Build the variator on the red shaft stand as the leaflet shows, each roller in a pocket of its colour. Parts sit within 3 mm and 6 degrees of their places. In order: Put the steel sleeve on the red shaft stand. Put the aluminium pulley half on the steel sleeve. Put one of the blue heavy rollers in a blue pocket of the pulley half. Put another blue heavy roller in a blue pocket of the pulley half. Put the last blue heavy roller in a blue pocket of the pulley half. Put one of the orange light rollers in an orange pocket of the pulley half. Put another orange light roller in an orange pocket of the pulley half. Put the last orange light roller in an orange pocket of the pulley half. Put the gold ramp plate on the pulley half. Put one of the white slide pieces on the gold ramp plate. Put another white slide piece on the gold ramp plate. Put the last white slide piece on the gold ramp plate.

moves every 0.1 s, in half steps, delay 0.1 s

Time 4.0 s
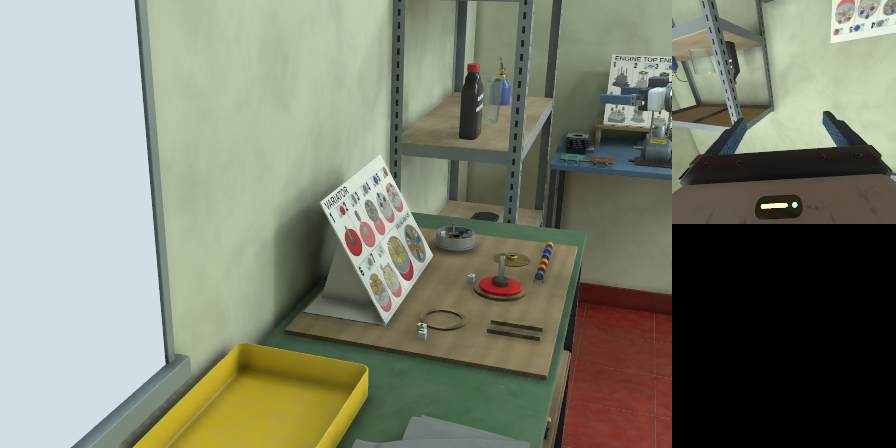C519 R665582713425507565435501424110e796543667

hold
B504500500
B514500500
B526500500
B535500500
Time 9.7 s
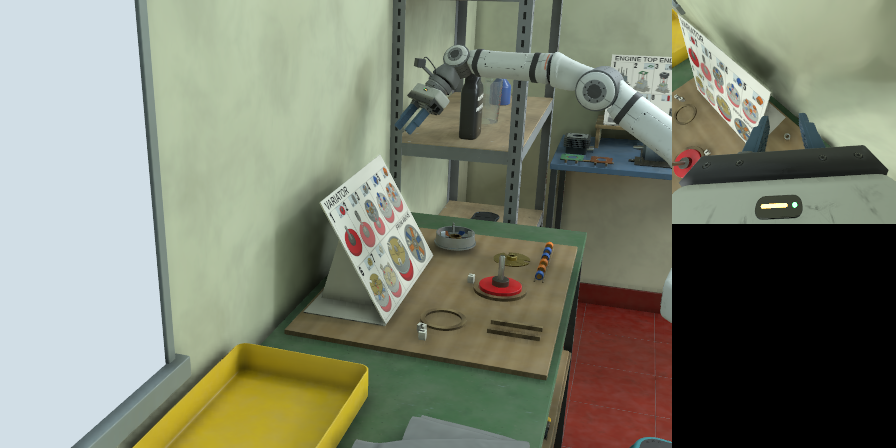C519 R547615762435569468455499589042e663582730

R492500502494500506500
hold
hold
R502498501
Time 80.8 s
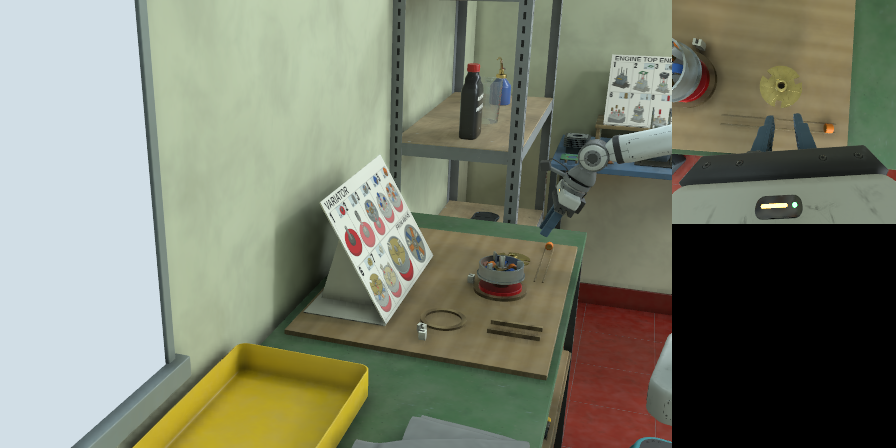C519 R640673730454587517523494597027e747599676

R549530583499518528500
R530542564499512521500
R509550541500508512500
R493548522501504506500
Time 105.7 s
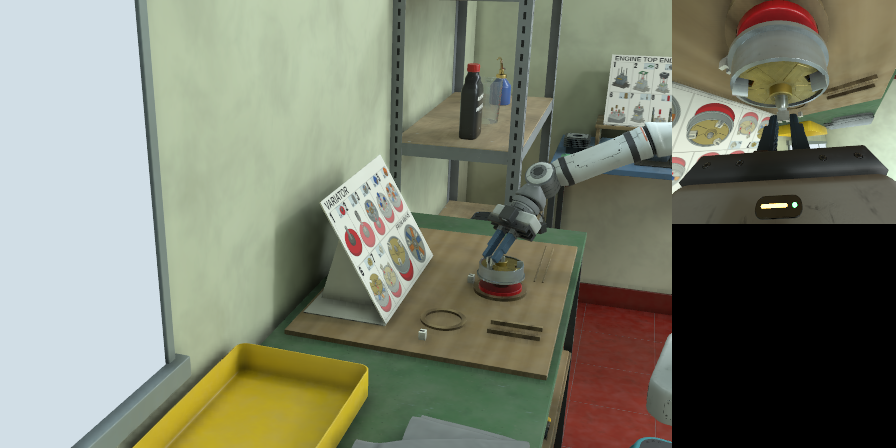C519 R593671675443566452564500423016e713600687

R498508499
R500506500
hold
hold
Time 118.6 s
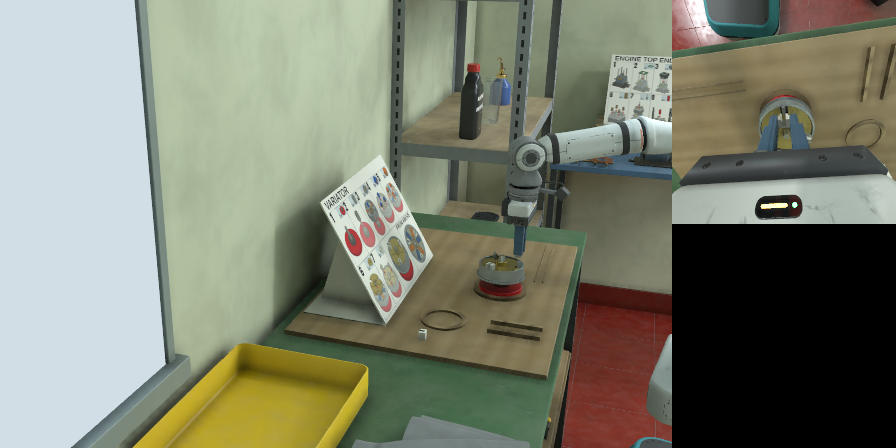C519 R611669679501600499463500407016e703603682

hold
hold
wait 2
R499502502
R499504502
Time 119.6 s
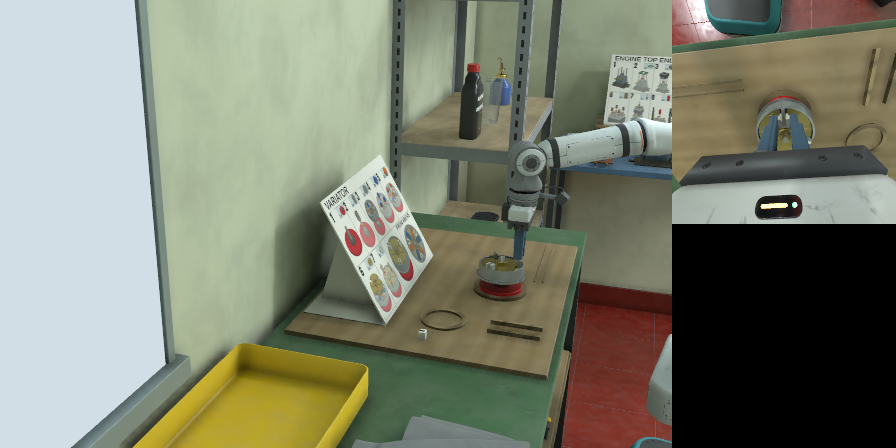C519 R611671679501600500464500407016e703603682

R503510499
R503510499
hold
R501502498
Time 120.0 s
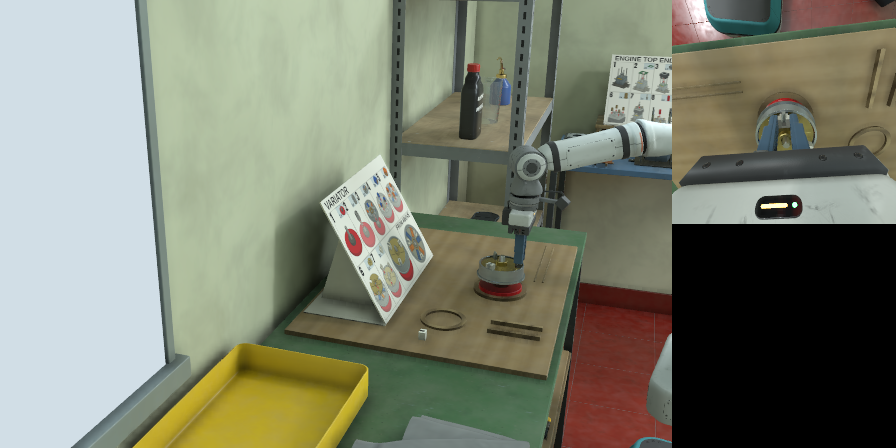C519 R611673679501600500464500407016e704603682

hold
hold
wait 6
R500504500
R500508500
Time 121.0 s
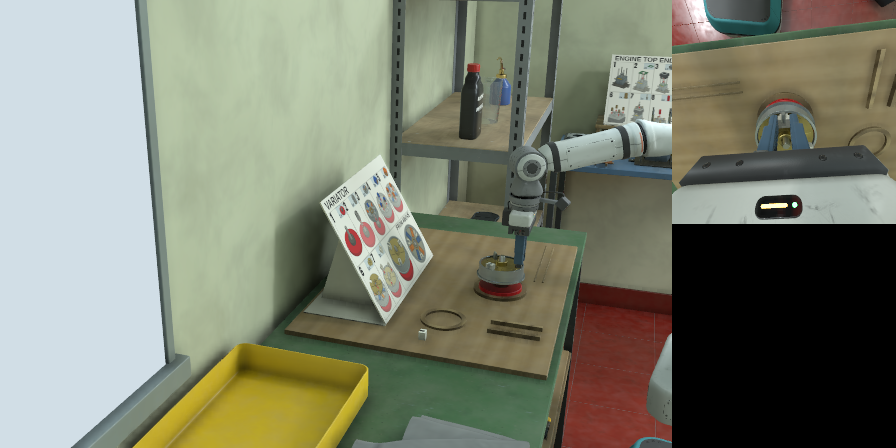C519 R611673678501600500464500407016e704603682

R500510500
R500510500
R500508500
hold
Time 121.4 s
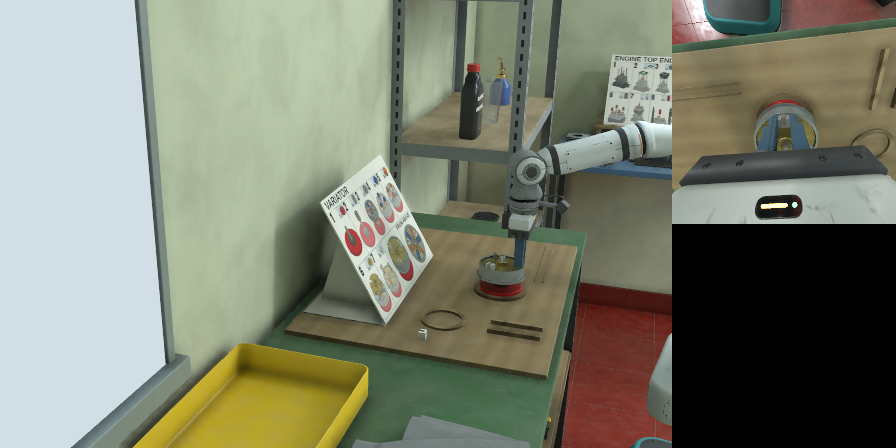C519 R611676678501600500464500407016e703603682

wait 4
R500502500500500500510
R500502500500500500506
hold
hold
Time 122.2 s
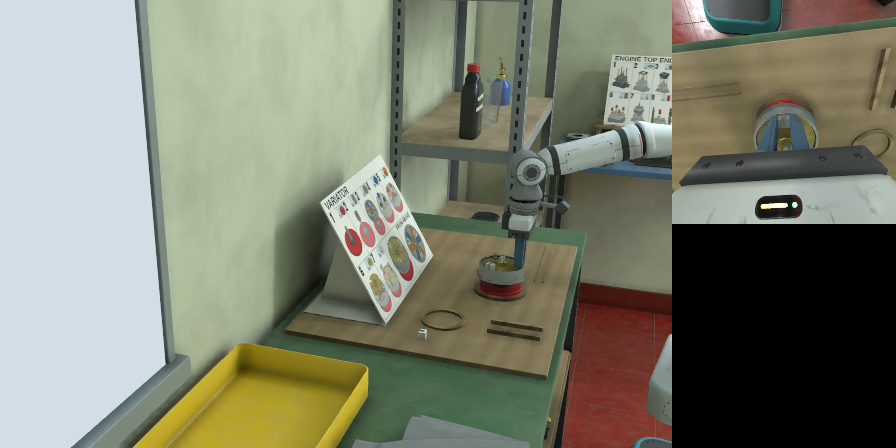C519 R611676678501600500464500407021e703603682

hold
hold
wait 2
R500484500
R495466497
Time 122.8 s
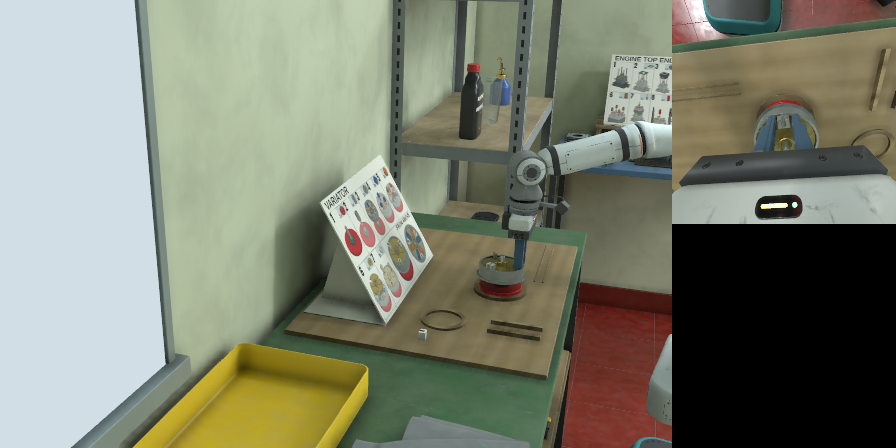C519 R611675678501600500464501407022e703603682

R473462471502500508500
R445472444506500516500
R429486425509500523500
R423500420509500527509
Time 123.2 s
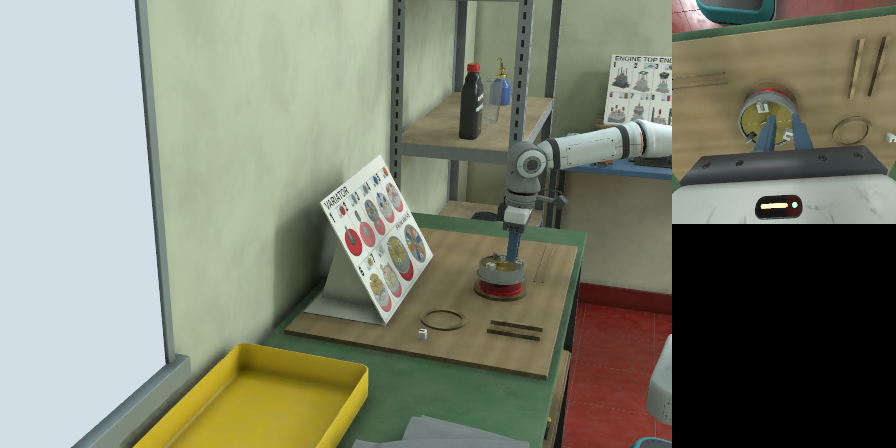C519 R603669670493600504464501407022e701603680

R422506417510500530500
R420508416510500530500
R420508416510498530500
R419508418511498531500
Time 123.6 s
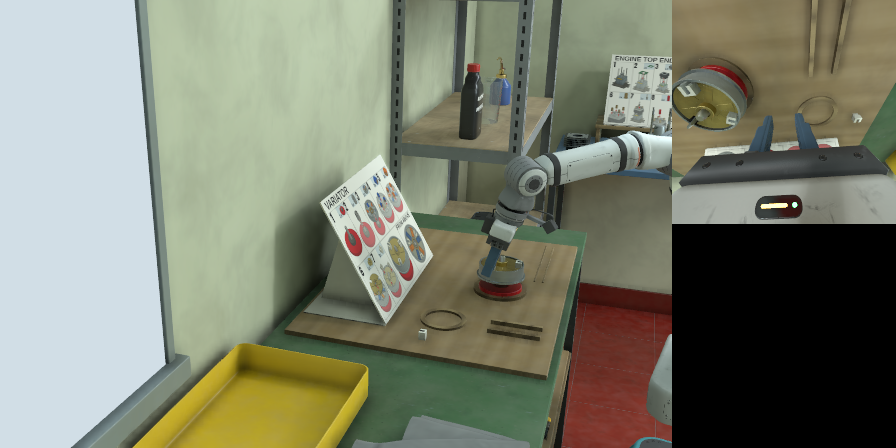C519 R583670650470594512464500407031e691609670

R419508418511500531500
R420508416510500530500
R421514419510500530500
R421520424511500531500
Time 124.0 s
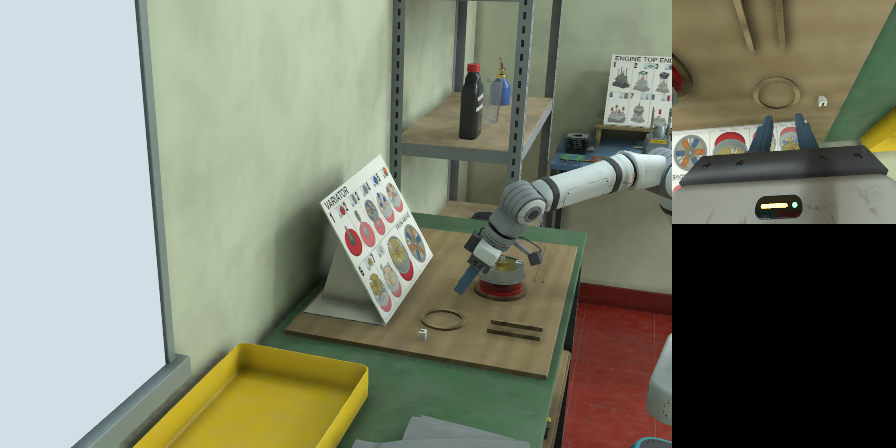C519 R568672634452586519464501407031e683614662

R422538436510500530500
R427554451509498527500
R445558475507498519500
R467554493504500509500
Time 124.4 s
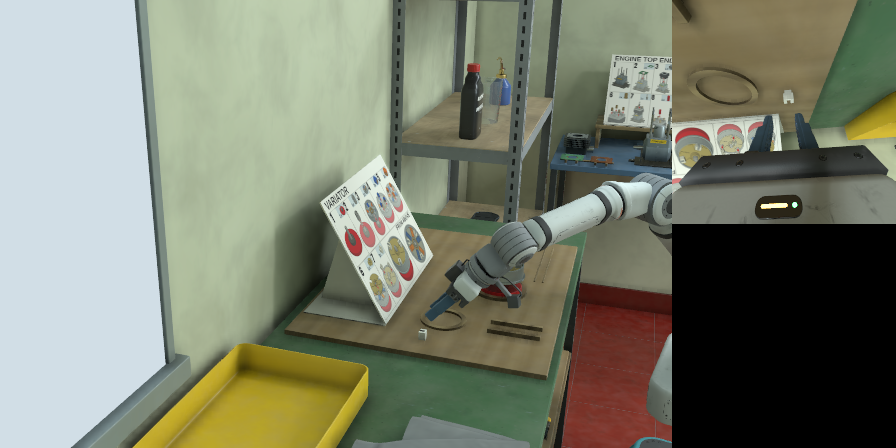C519 R551683622436573525465501406031e671628650

R481542504
R487532506501500503500
R495516504
hold
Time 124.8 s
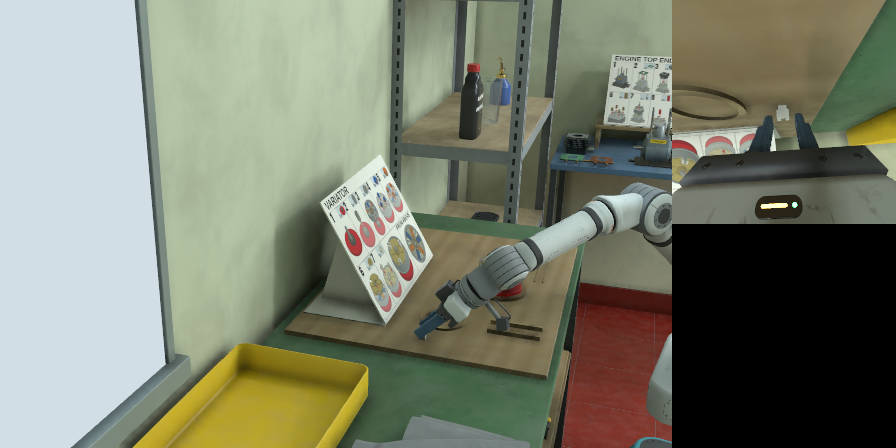C519 R548690622434571526464501407031e669630649

R500500500
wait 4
R500500500500500500481
hold
hold
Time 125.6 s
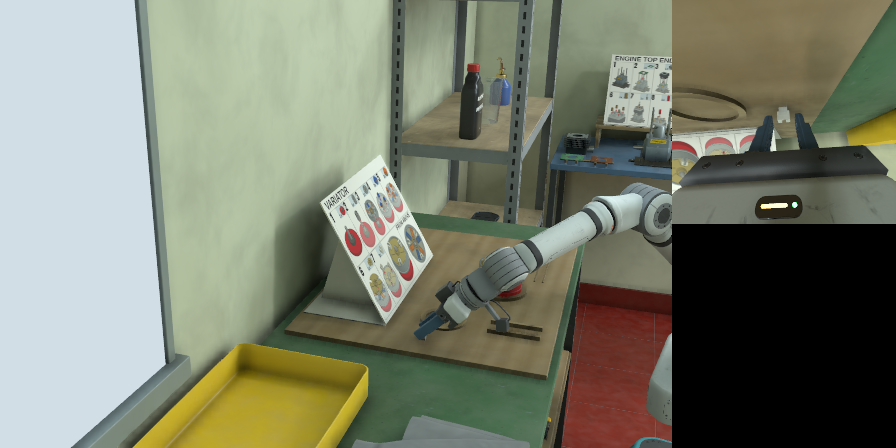C519 R548690622434571525464501407027e669631649

hold
hold
hold
hold
R500500500500500500494
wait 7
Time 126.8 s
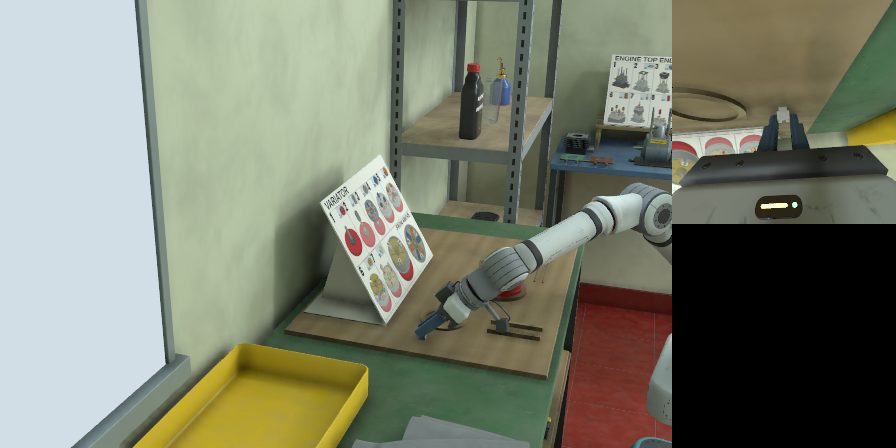C519 R548690622434571525464501407016e668631649

R502482501
R506462506498504499500
R519440526496514495500
R533432549495526492500
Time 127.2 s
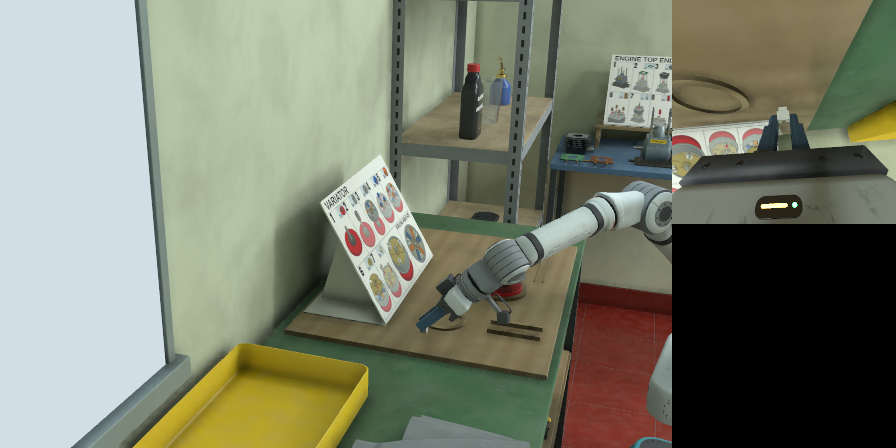C519 R550683625437572528460500408016e670629650

R550438570494532491500
R561456583495536492500
R567468592497538493500
R569474593497540493500
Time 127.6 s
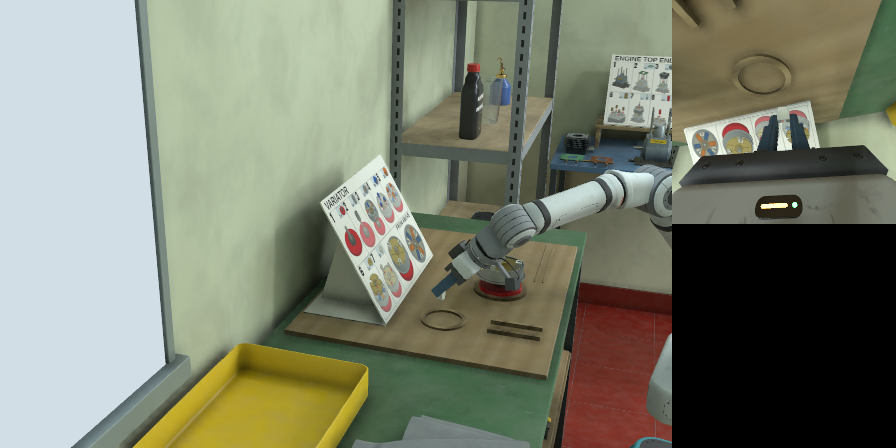C519 R562672642449576539438499422016e677620657

R568476595499540494500
R568478595502540497500
R568478595504540498500
R568478595504540498500
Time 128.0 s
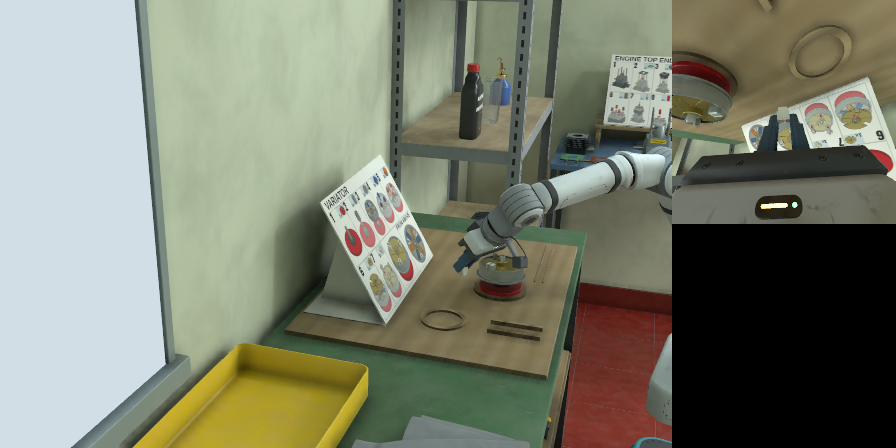C519 R577667662464577552418500443016e685613664

R568478595506540499500
R568480595508538503500
R568486595510538504500
R565498588510536504500
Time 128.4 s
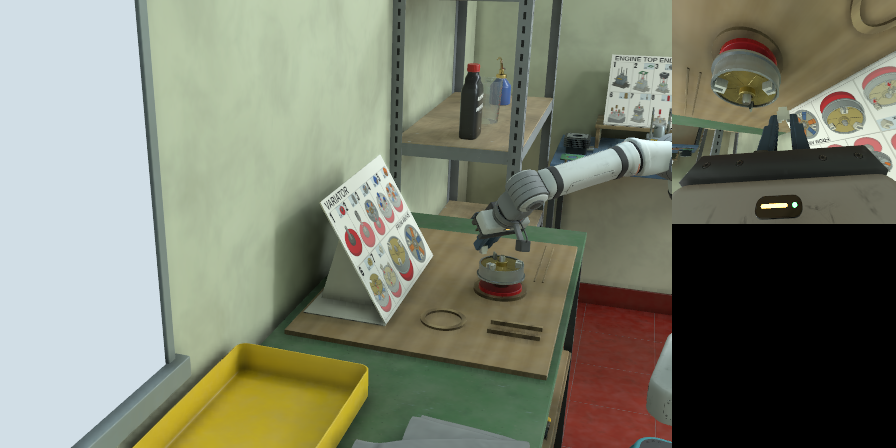C519 R592662683479574564405501469016e693607671

R549518569508528503500
R532532544506518502500
R515528521504508500500
R506516506
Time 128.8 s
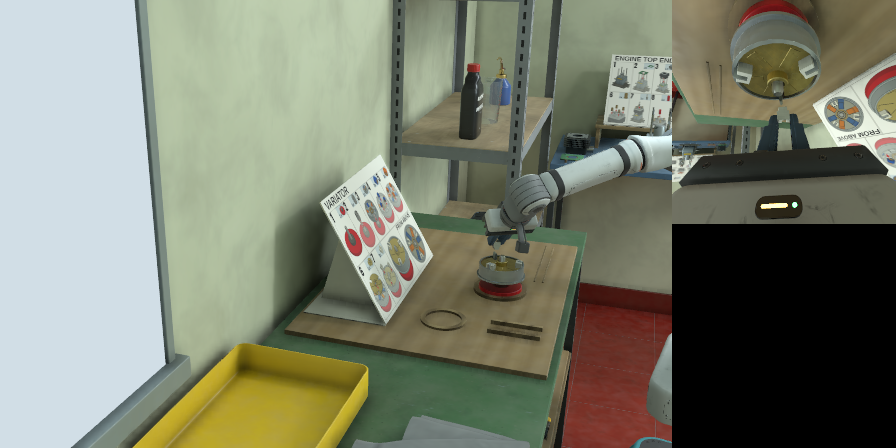C519 R600667693488571570402501483016e696606674

hold
hold
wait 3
R500502500
R500506500
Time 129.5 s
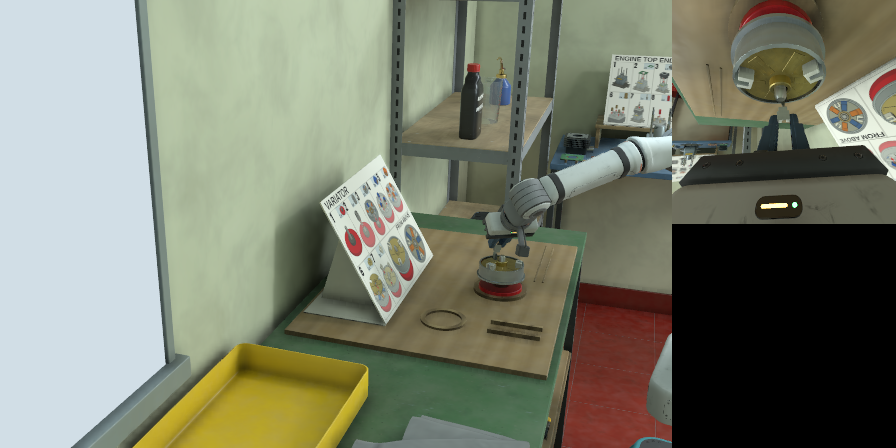C519 R600668693488571570402500482016e696606674

R500508500
R499510502
R499512502
R499512502
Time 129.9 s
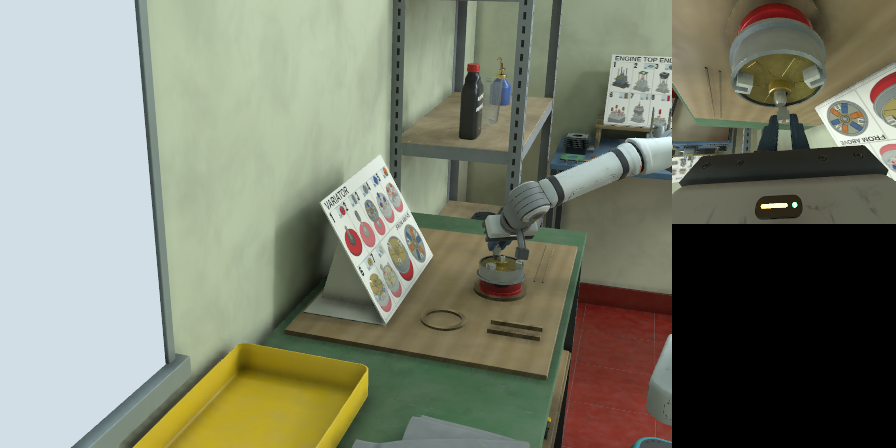C519 R600670693488571570402500482016e695606674

R501510503
R501506503
R500504500
hold
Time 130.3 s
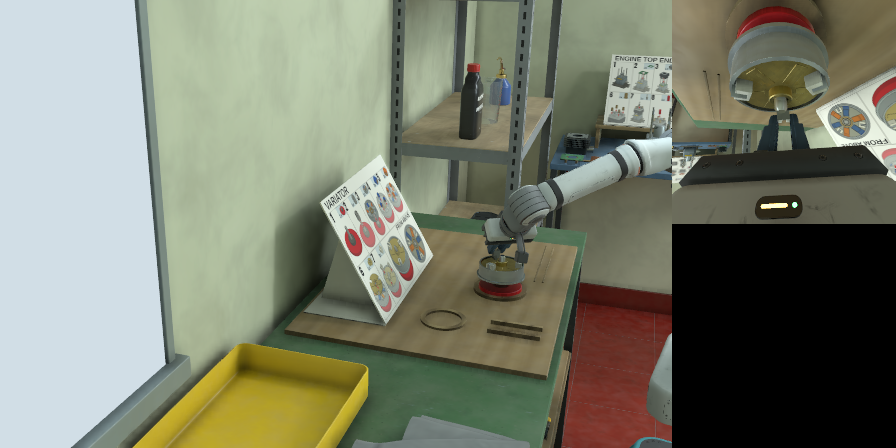C519 R600672694488571570402500482016e695606674

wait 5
R499500502
R499504502
R500508500
R502510501
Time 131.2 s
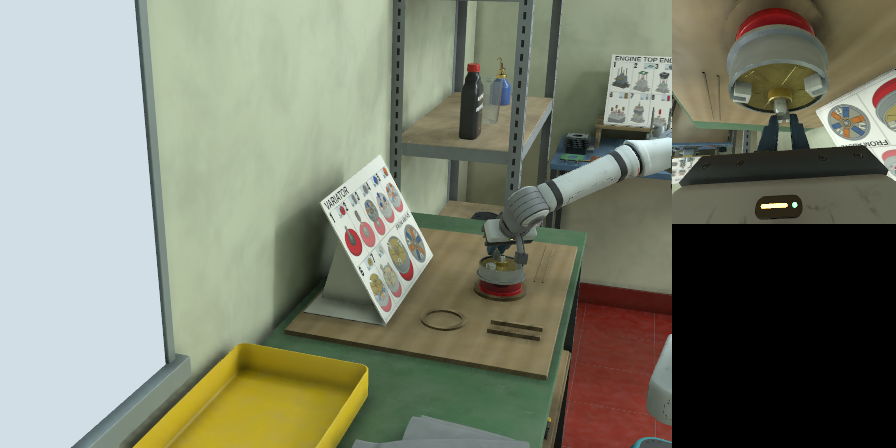C519 R599673694488571570402500482016e695606674

R500510500
R500500500
hold
R500500500500500500500
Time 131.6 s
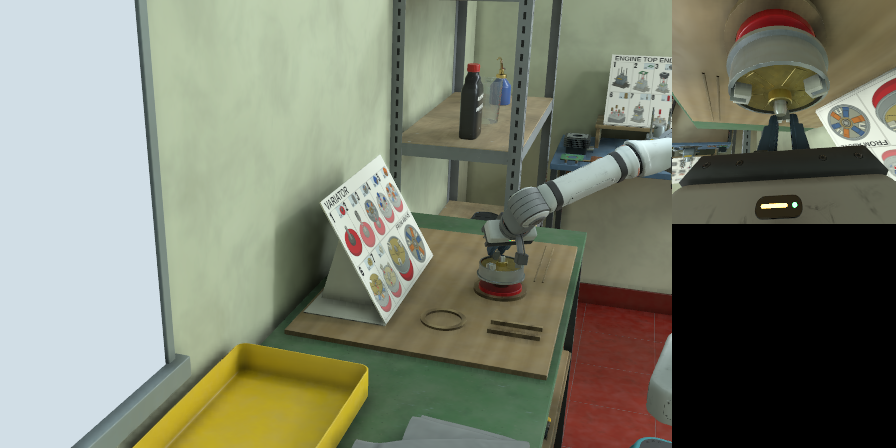C519 R599673694488571570402500482016e695606673

hold
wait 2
R500498500
R500496500
hold
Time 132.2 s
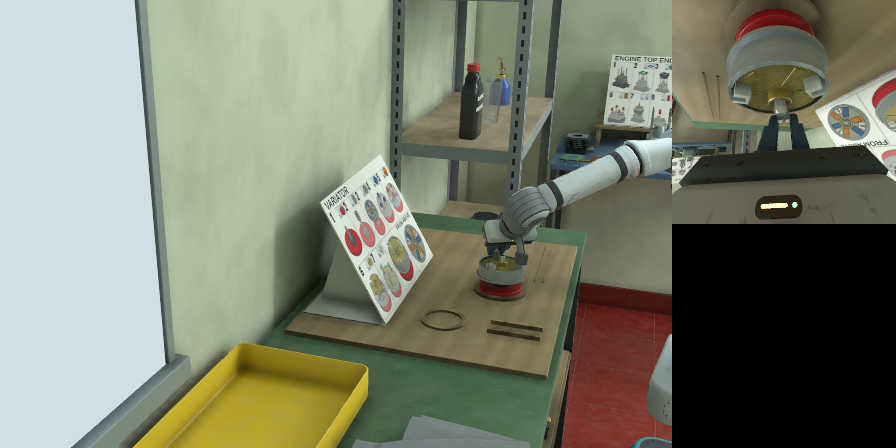C519 R599672693488571570402500482016e695606673

hold
R500498500
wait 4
R502502501
R502504501
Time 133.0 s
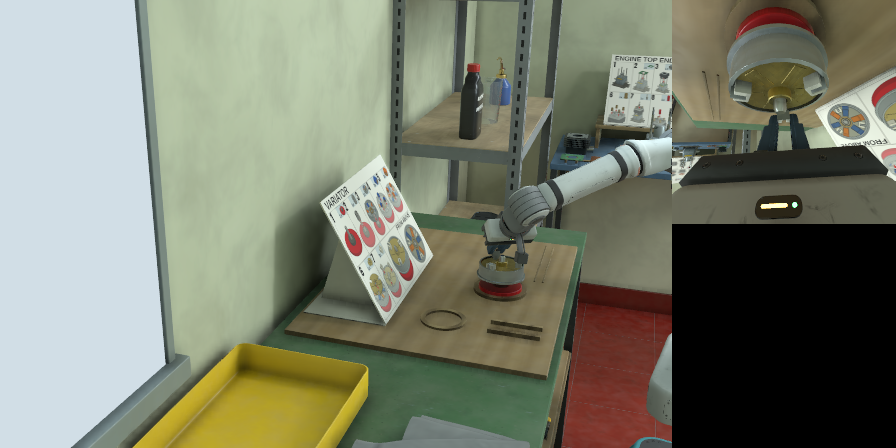C519 R600672694488571570402500482016e695606674

R502508501
R500510500
R500510500
hold
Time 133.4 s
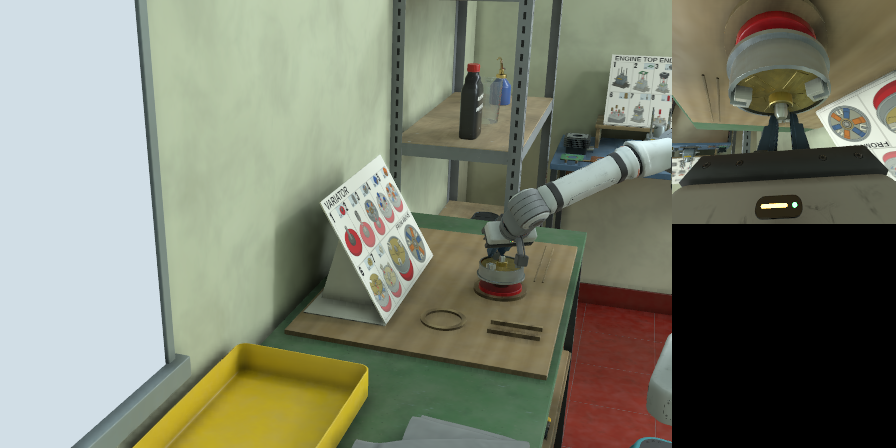C519 R600674694488571570402500482016e694607673

R500502500
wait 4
R500502500500500500510
R500502500500500500506
hold
hold
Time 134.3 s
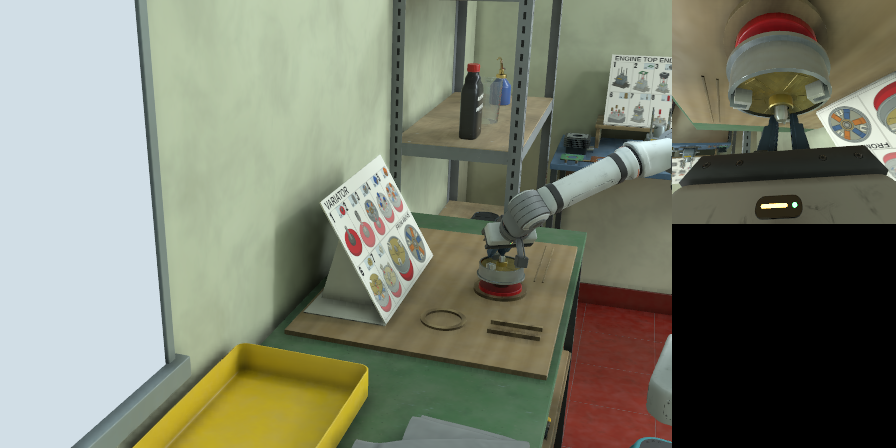C519 R600674694488570570402500482022e694607673

hold
hold
R501482498
R503462492
R514436485
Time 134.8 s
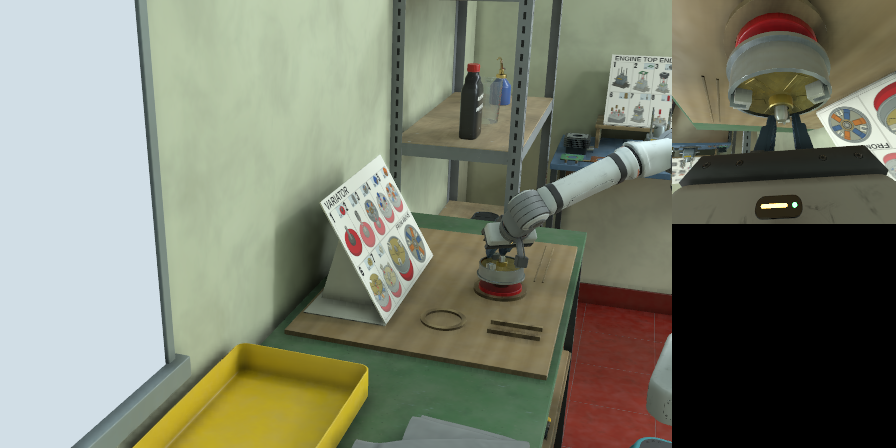C519 R600672693488570570402500482022e695606673

R530418483
R562426485
R587450486500500500538
R597464488
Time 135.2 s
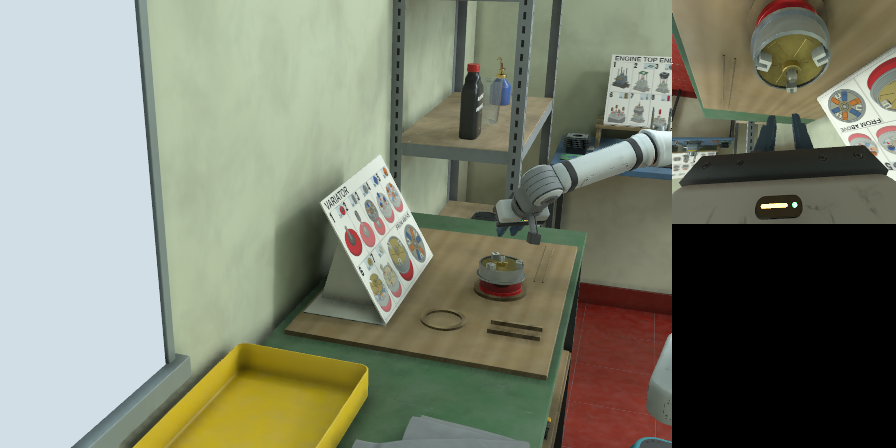C519 R609657690487570570402500482022e708601675

R592472490
R568482493
R544490497
R520496498
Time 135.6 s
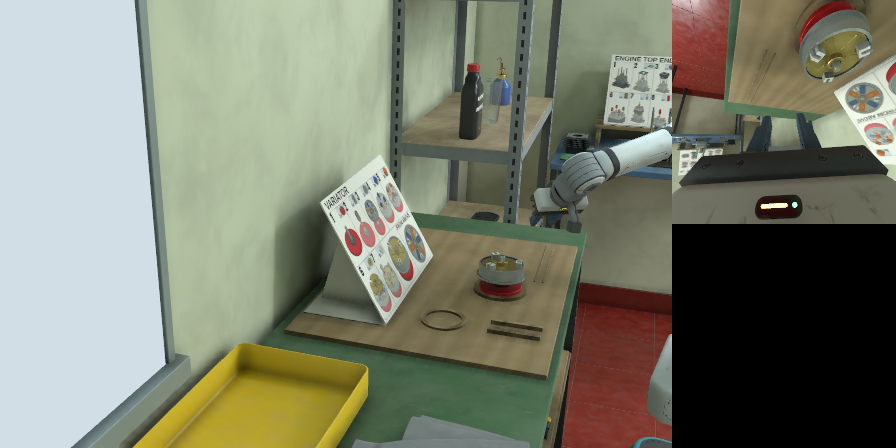C519 R626651688487570570402500482044e722598679

R507498500
hold
hold
hold
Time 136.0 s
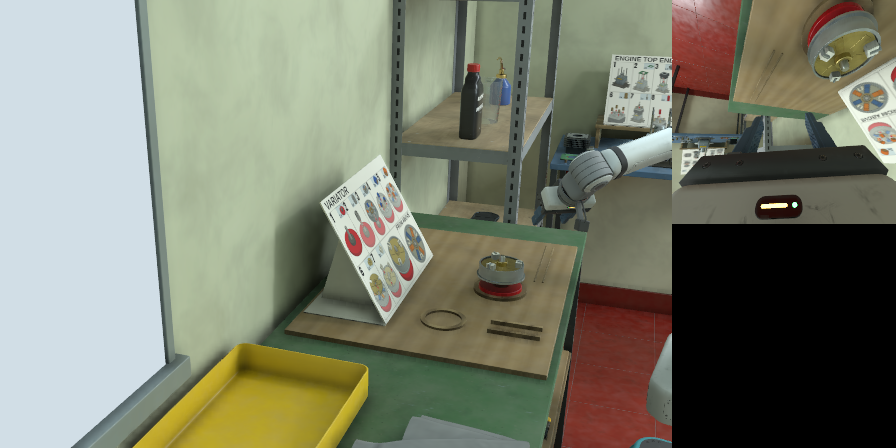C519 R628651688487570570402500482060e723598679

hold
hold
hold
hold
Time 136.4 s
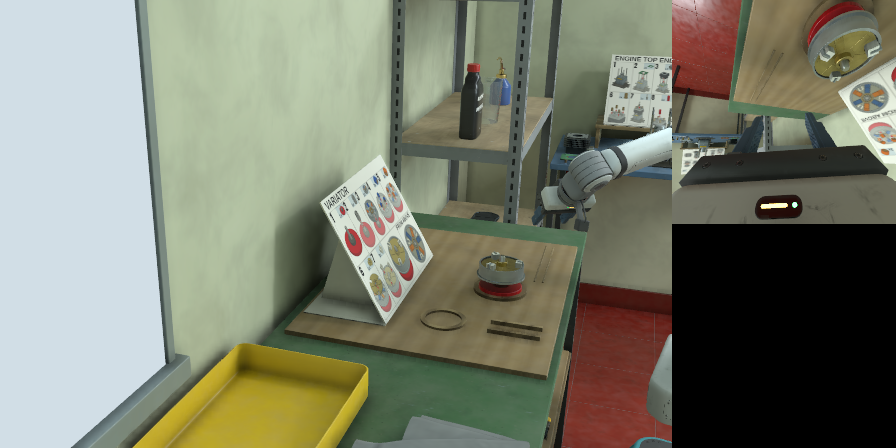C519 R628651688487570570402500482060e723598679

hold
hold
hold
hold
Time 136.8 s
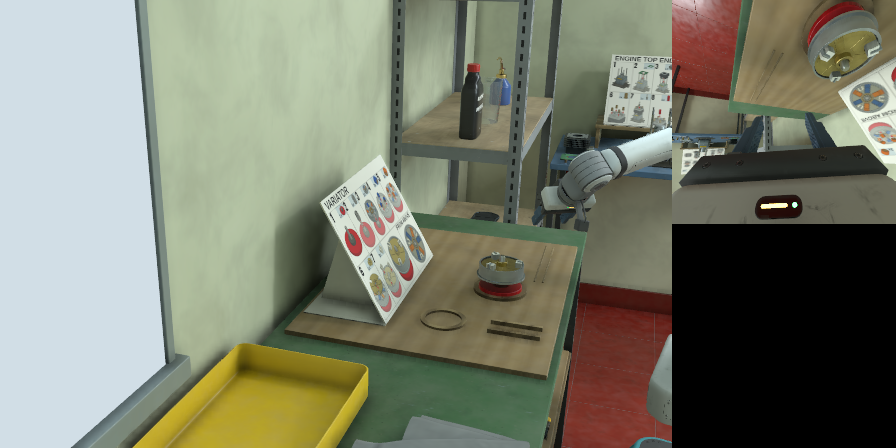C519 R628651688487570570402500482060e723598679

done
